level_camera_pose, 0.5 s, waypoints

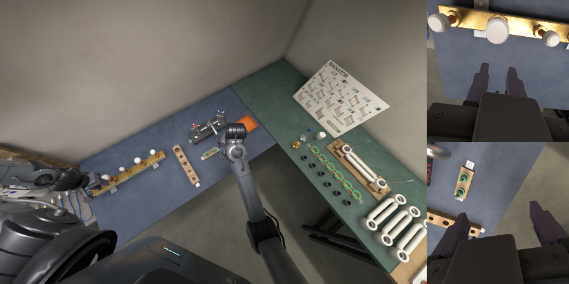R 82 713 237, 0 100 0, 93 0 -37, 94. L -547 754 67, 0 100 0, 87 0 49, 29. Base. Head 22 69. Camera 944, 0 93 36, 100 0 0
R521678309500600500593500463094 L363688267500600500587500549029 B500500500 E500500

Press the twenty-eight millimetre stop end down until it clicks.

L386688241500600500593500537094 E501500
